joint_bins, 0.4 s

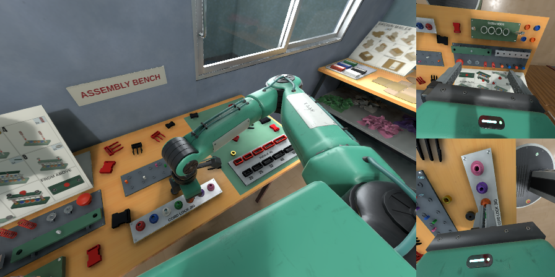R joints 84 30 -98 133 79 -86 11, 354 -68 57, -1 0 -100, -100 -6 1, 5. L joints 101 82 -74 127 -71 111 -132, 386 401 286, -1 0 -100, 0 100 0, 110. Torso joints 560. Base. Camera 126 -32 570, 61 -28 -74, -42 -91 0

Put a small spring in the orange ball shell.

127 128 126 127 125 130 128 14 128 128 128 128 128 128 128 255 128 128 128 128
